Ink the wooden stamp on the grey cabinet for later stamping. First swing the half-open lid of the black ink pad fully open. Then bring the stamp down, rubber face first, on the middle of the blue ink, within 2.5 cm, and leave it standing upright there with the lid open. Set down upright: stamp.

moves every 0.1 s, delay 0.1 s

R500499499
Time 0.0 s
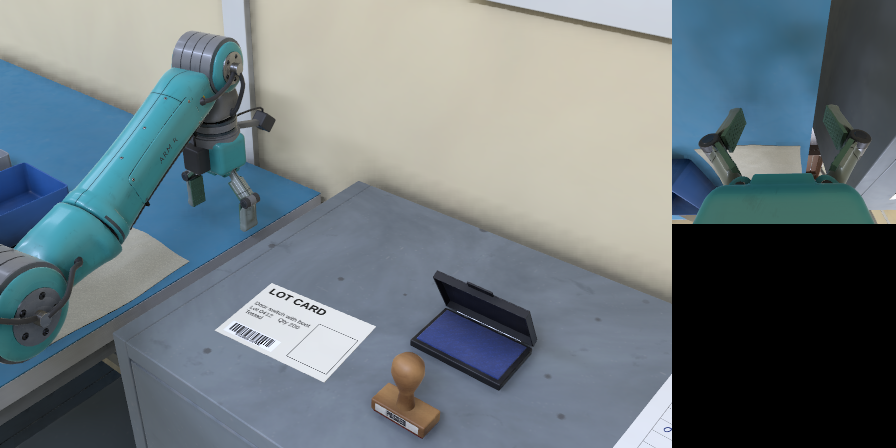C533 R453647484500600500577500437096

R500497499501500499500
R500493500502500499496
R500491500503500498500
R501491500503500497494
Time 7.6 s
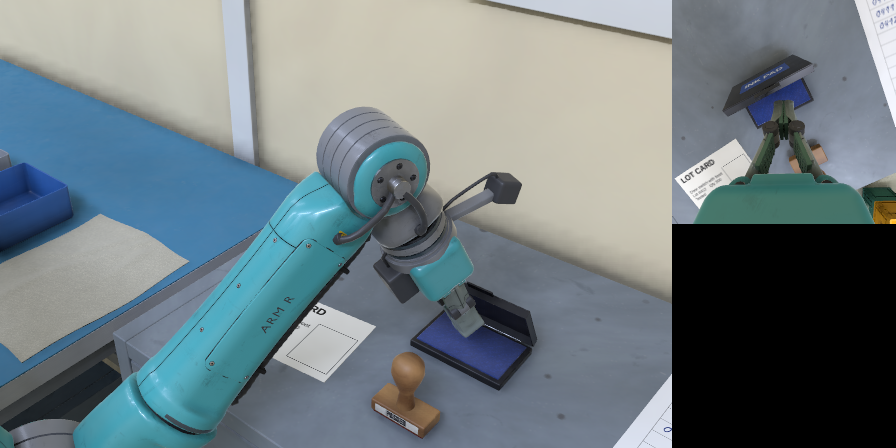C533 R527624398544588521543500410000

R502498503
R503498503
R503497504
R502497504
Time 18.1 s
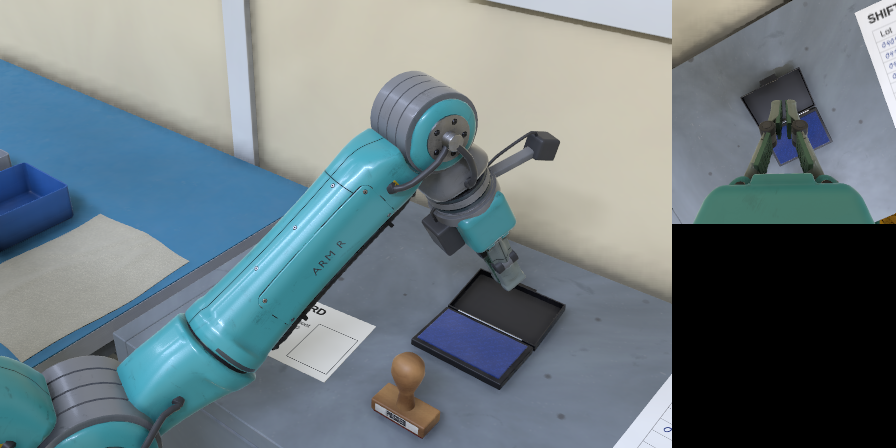C533 R539620414546586522543500410005

R484488481501500499500
R483491480501500499510
R483495480501500499500
R484498479501500499507
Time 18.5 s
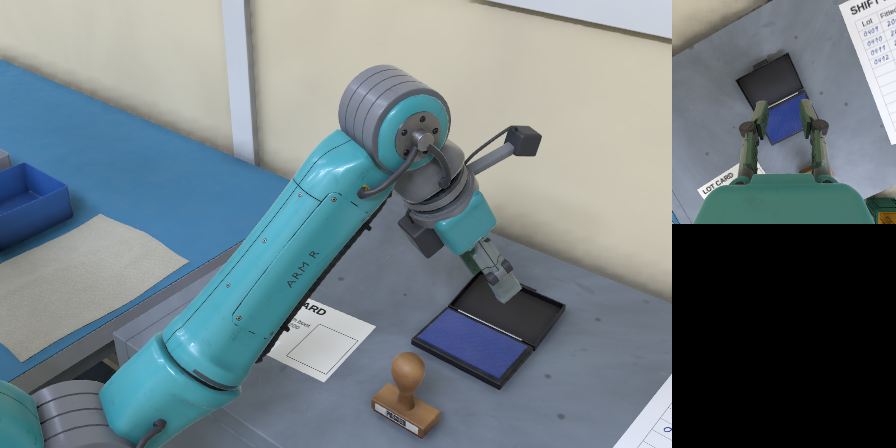C533 R533616406548585523543500410046

R483499478500500498500
R483499478500500498507
R483499478501500498500
R484499478501500499506
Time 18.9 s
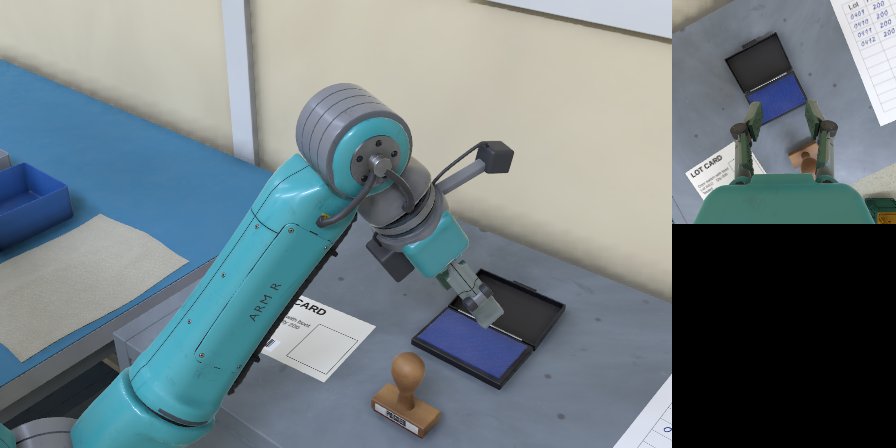C533 R526615396550583524543500410060

R485499479
R485499481500500500500
R485502482
R485505484
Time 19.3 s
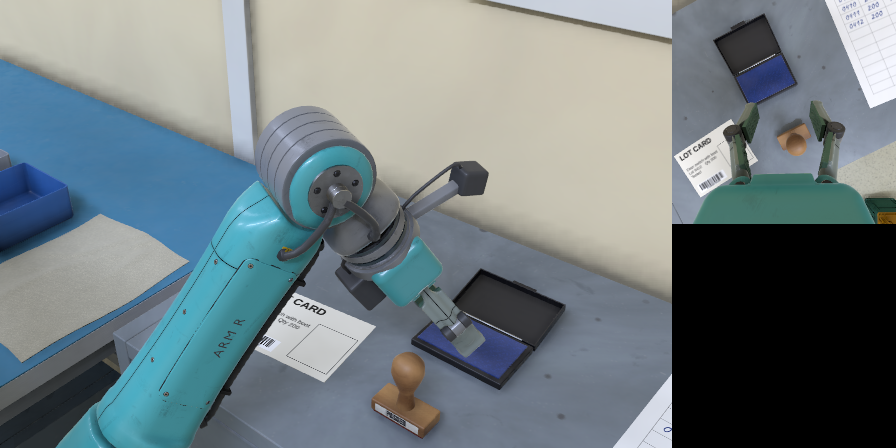C533 R519615387552582525543500410066

R487507487
R489508490
R492508493
R494508495
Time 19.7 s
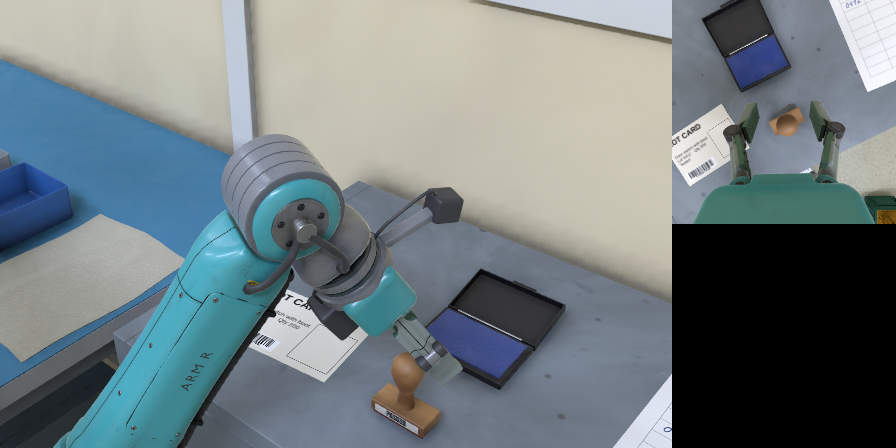C533 R514619382551582525543500410066

R496508497
R497507498
R498506499
R498506499
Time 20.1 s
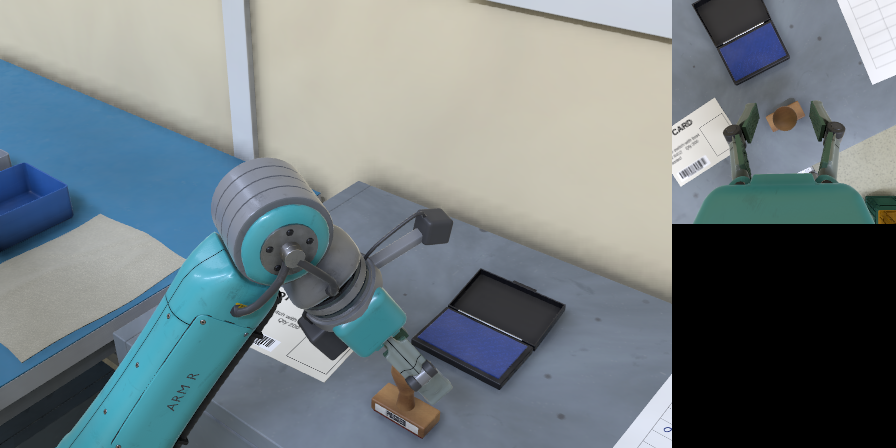C533 R512623380551582525543500410066

R499505499
R499504499
hold
hold
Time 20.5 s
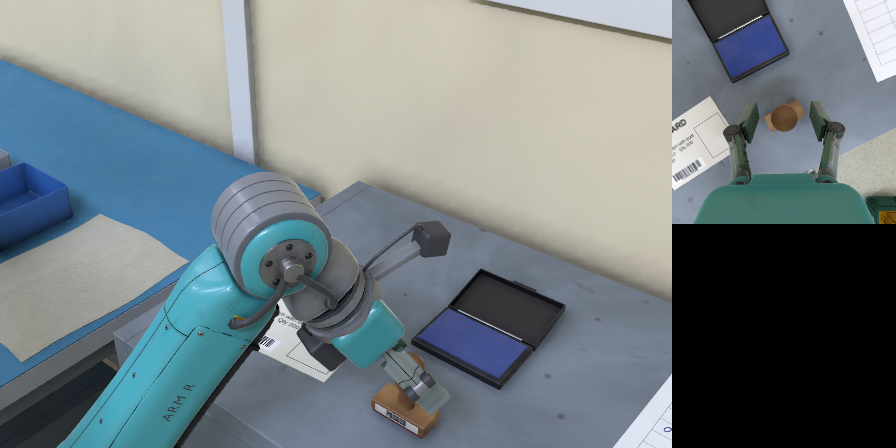C533 R512626380551582525543500410066

hold
R499499499500500499460
R499499499500500499460
R499499500500500500460
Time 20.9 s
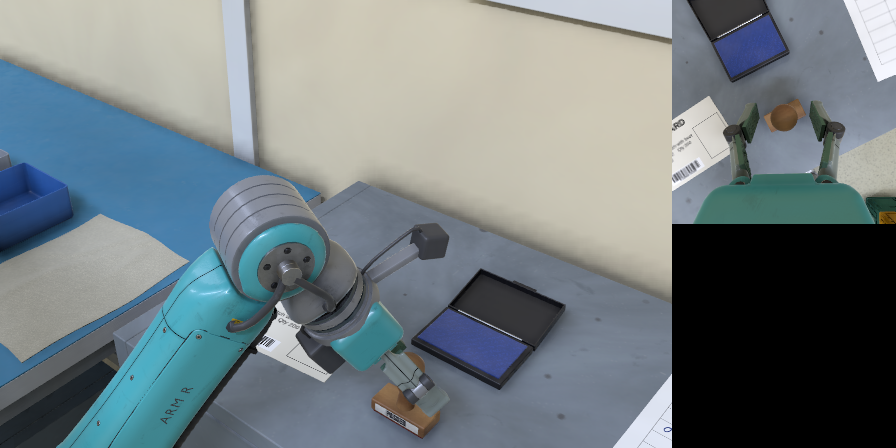C533 R512626380552582525543500410066

hold
R500499500500500500463
hold
R499498499
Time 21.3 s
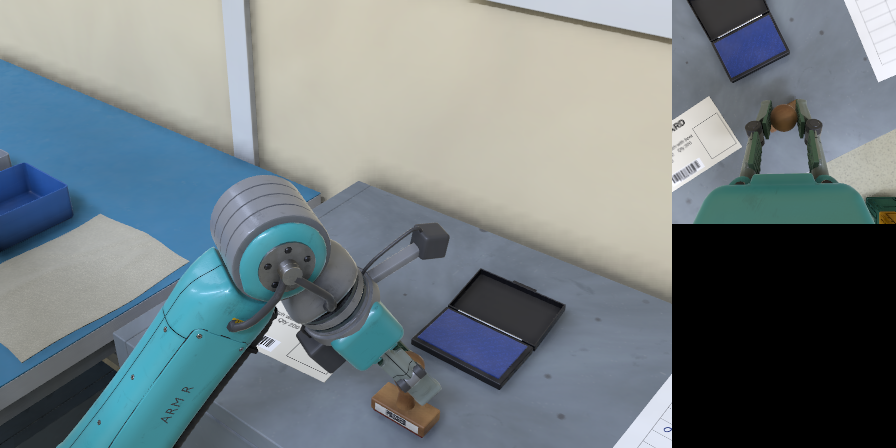C533 R512626380552582525543500410030

hold
R499499499500500500494
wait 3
R499496500
R499494500
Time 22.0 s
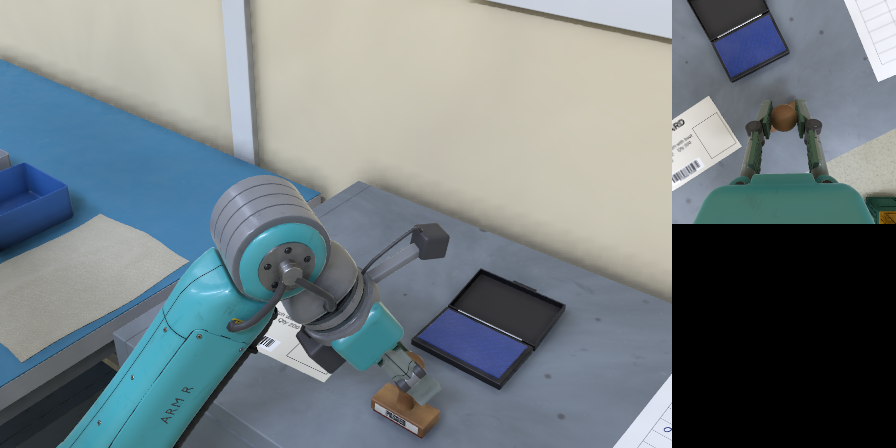C533 R512626380552582525543500410029

R499492500
R500491500
R500489500
R501488501
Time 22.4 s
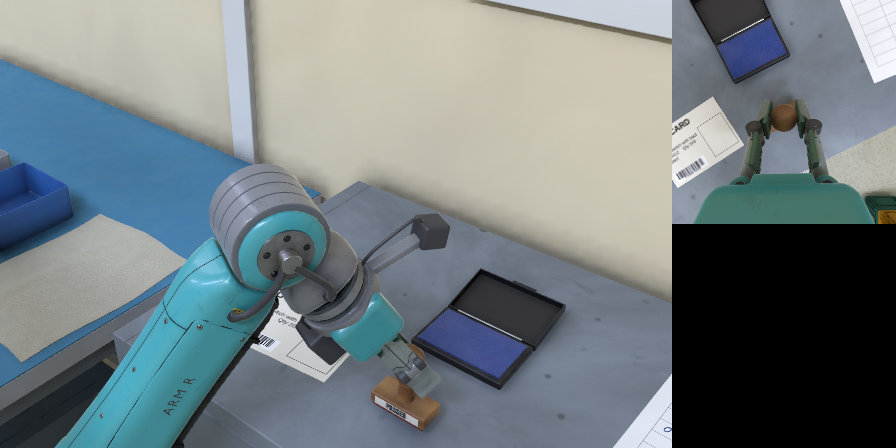C533 R512623380552582525543500410029

R502487503
R504488506
R508489511
R512489515
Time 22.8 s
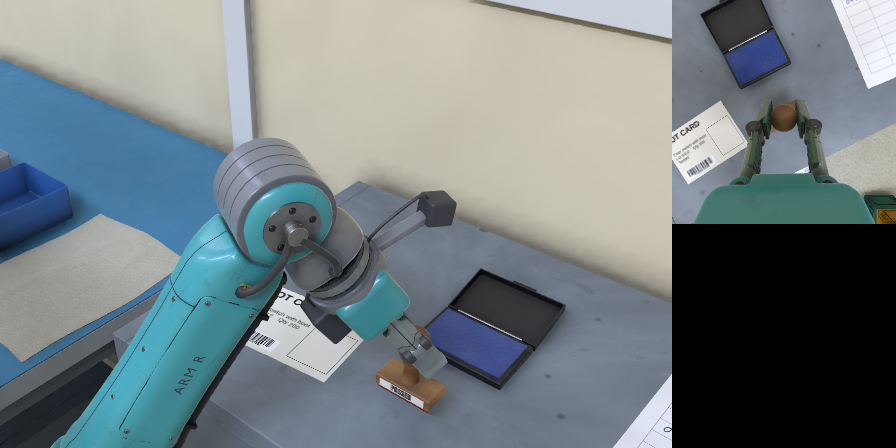C533 R513618382552582524543500410029

R516490519
R517492522
R517495522
R517498521
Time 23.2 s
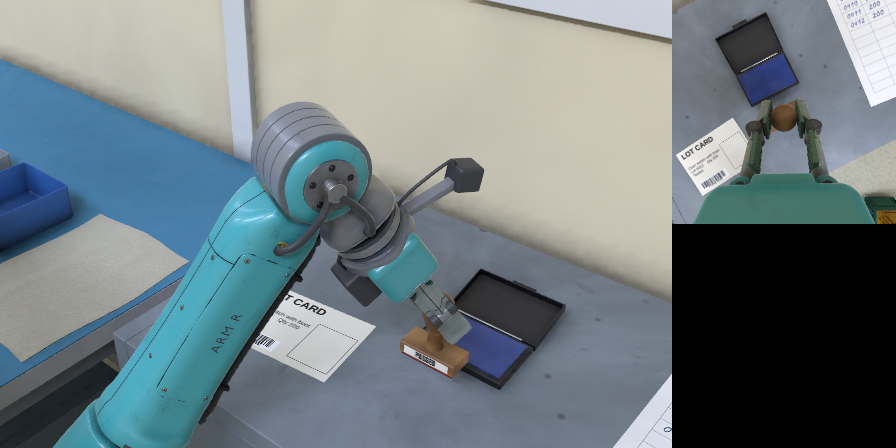C533 R520615390551582524543500410029

R517499520
R515501519
R512501516501500499500
R509502512
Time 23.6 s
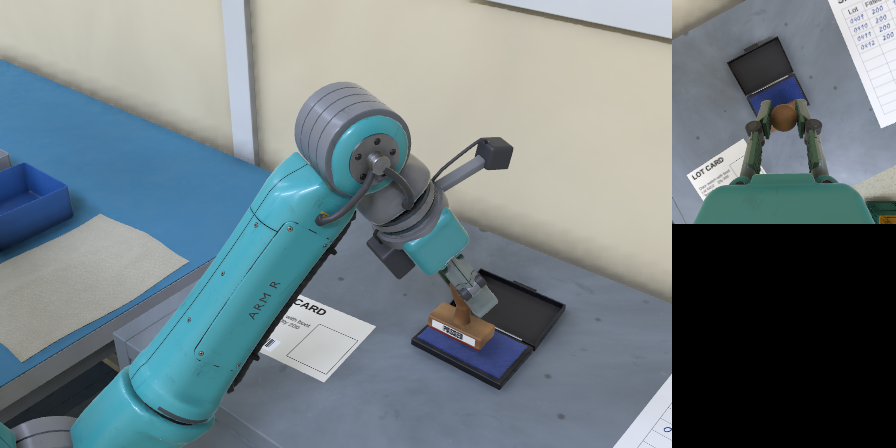C533 R528615400551582524543500410029

R506503508
R503505505
R501506502
R501506501
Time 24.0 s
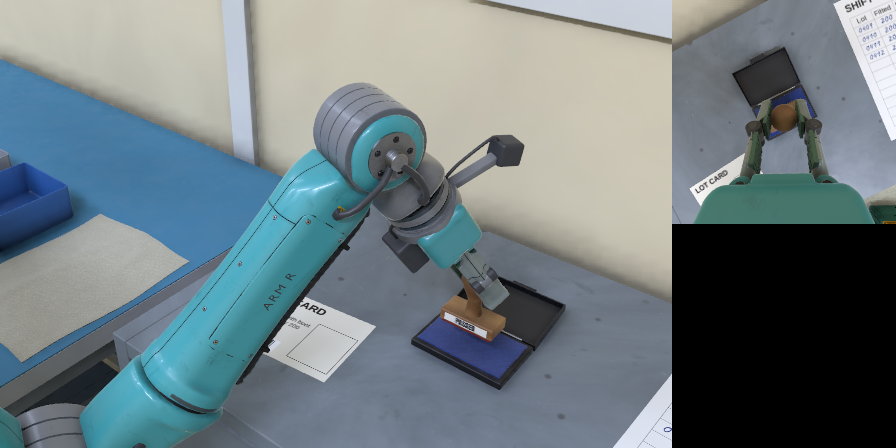C533 R531617404552582525543500410029

R500505501
R500504501
hold
hold
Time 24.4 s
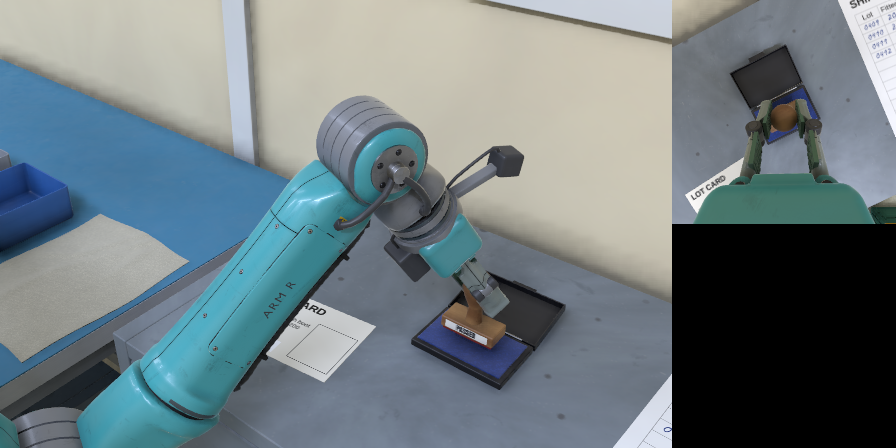C533 R532620405552582525543500410029

hold
R499499499
R498501498
R498502498
R498502499
R499501499
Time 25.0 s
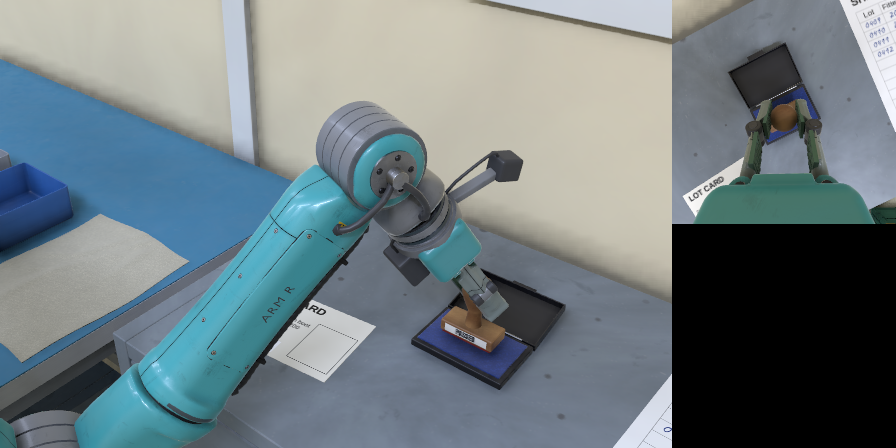C533 R531621404552582525543500410029

R499501499
R499501499
R499501499
R499500499
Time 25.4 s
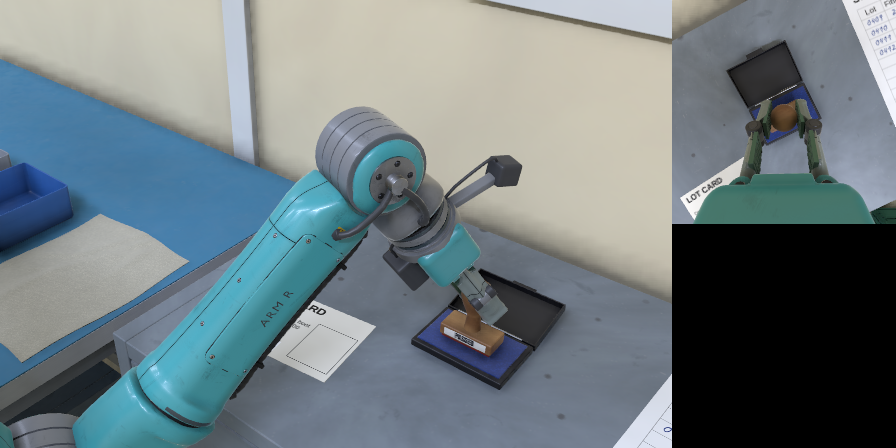C533 R531622404552582525543500410029

R499500499
R499500499
R499500499
hold
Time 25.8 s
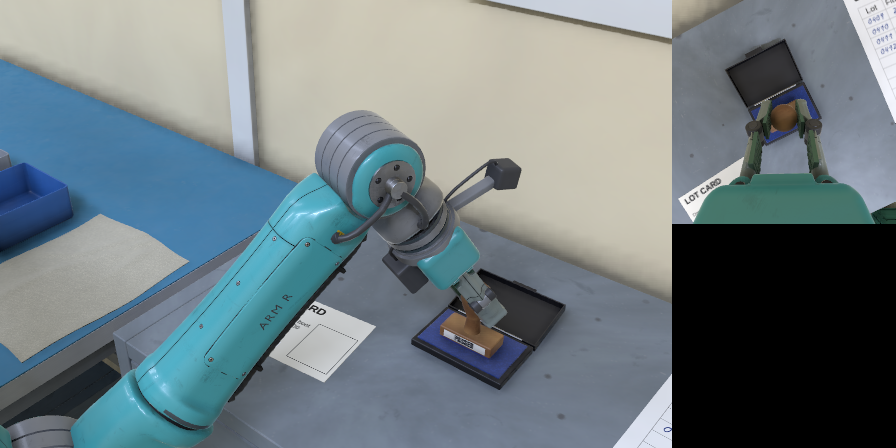C533 R531623404552582525543500410029

R499501500
hold
R499499499
hold
hold
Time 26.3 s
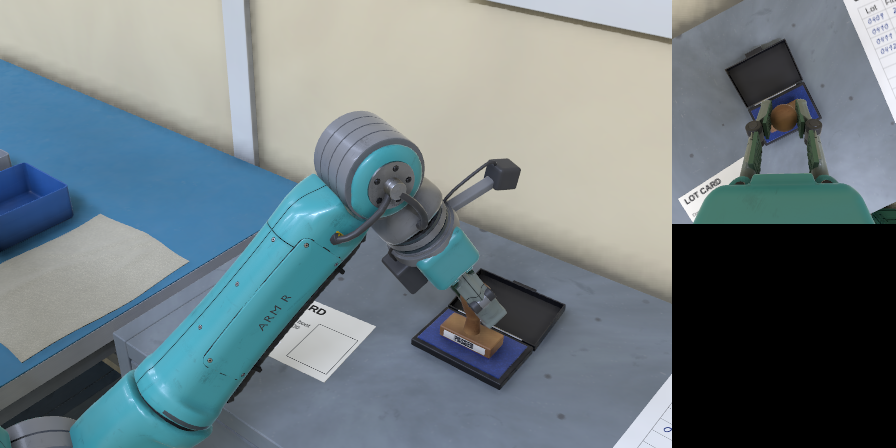C533 R531623404552582525543500410029

hold
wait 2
R500499500500500500537
hold
hold
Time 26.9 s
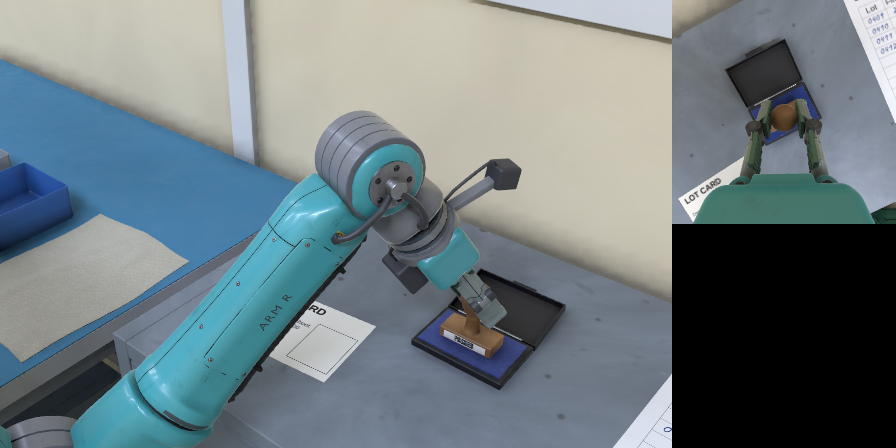C533 R531623404552582525543500410029

hold
hold
hold
hold
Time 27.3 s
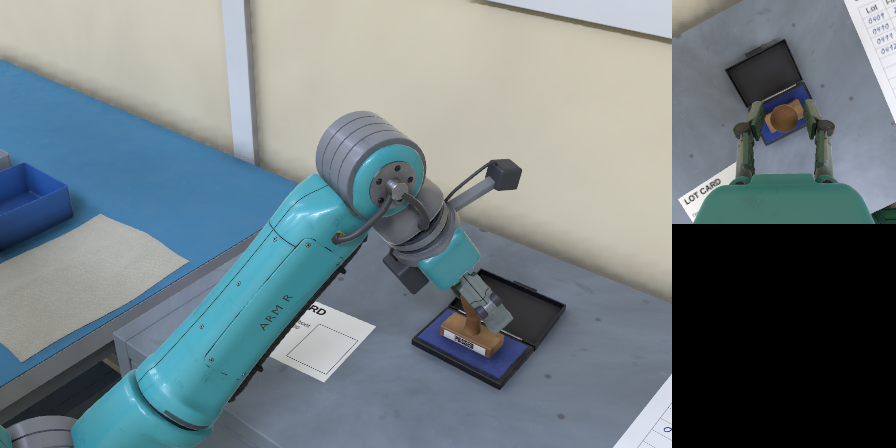C533 R531623404552582525543500410060

hold
hold
R498496499
R498494499
R497492499
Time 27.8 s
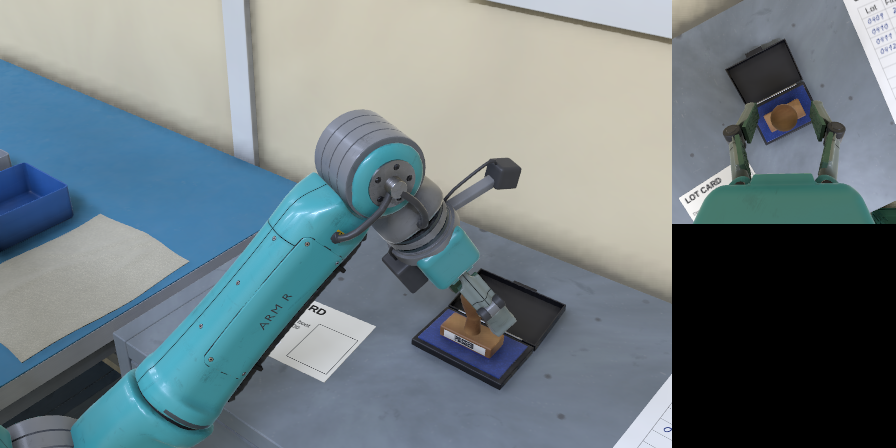C533 R531622404552582525543500410066

R496490498
R494487497
R493484496
R491480495
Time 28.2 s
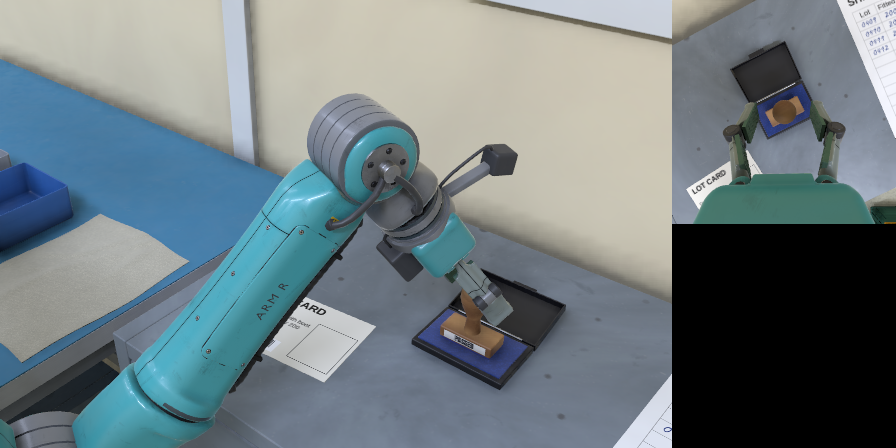C533 R529618403552582525543500410066

R490478495
R489478495500500499500
R489479495
R489481495501500498500
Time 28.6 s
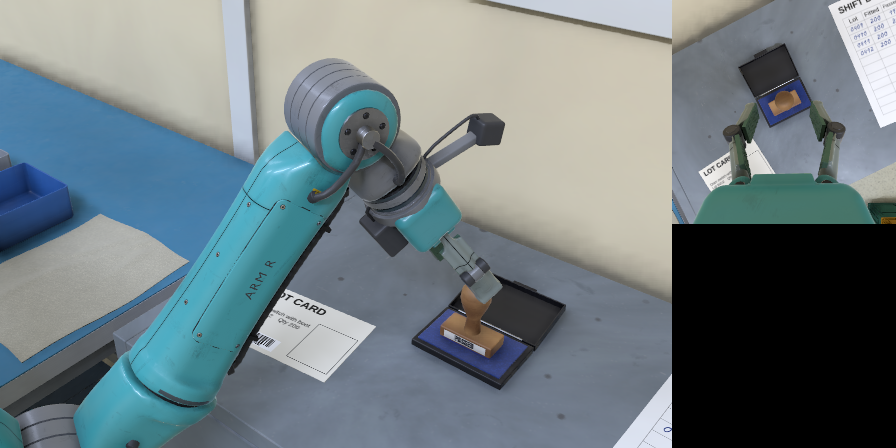C533 R525609401553581525543500410066

R490484495
R491488495501500499500
R493490496501500499500
R495493497500500499500
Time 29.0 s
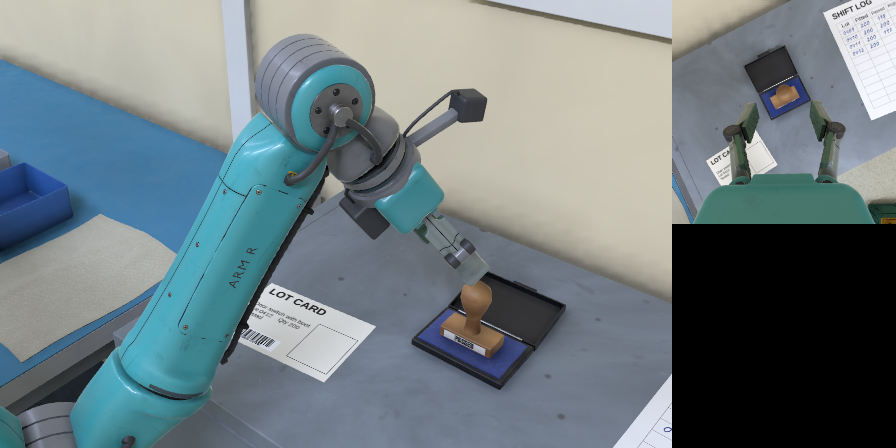C533 R521603399555580526543500410066

R497494498500500499500
R498497499
hold
hold
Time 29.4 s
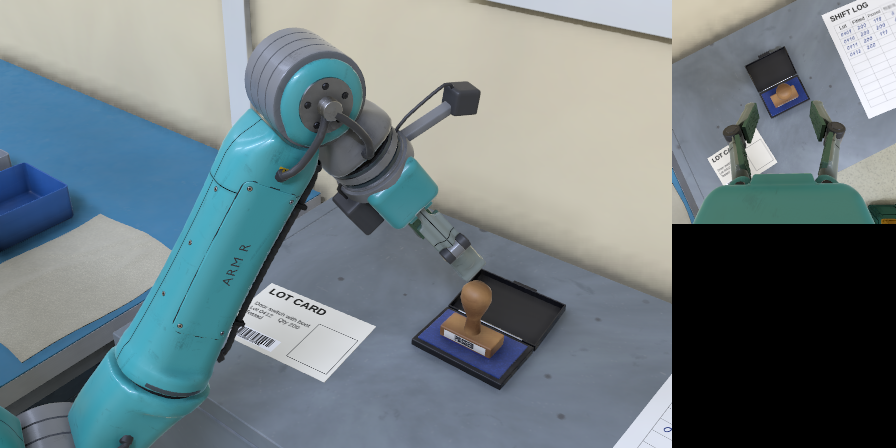C533 R520602399555579526543500410066

hold
hold
hold
hold
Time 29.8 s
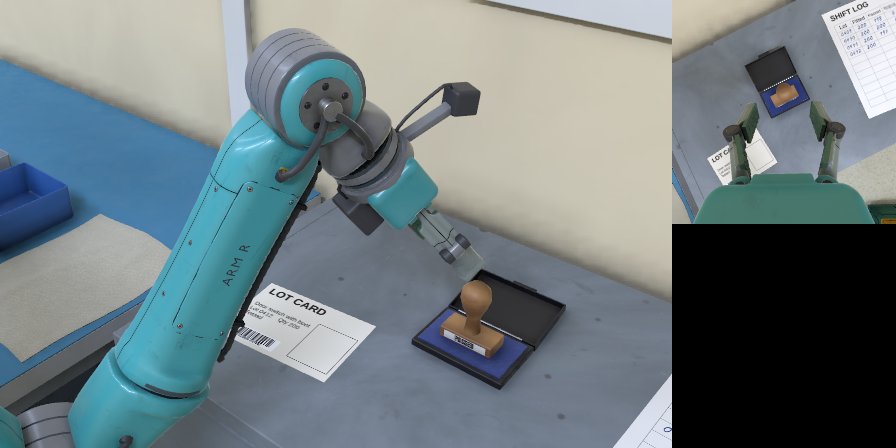C533 R520602399555579526543500410066

hold
hold
hold
hold
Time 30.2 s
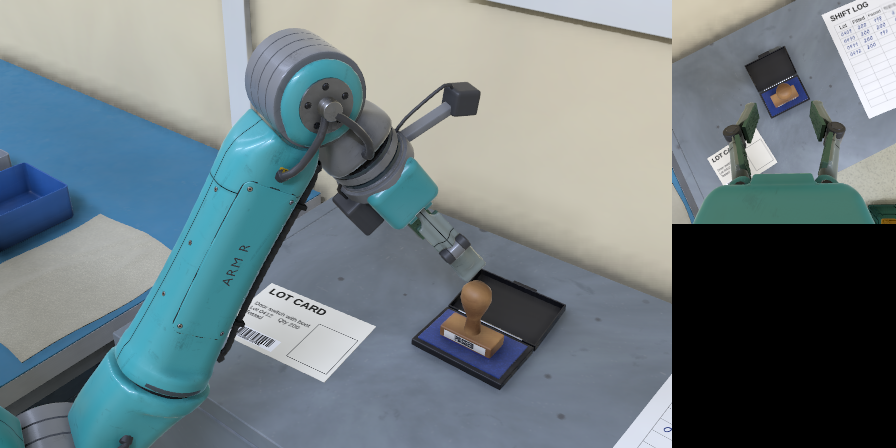C533 R520602399555579526543500410066

done
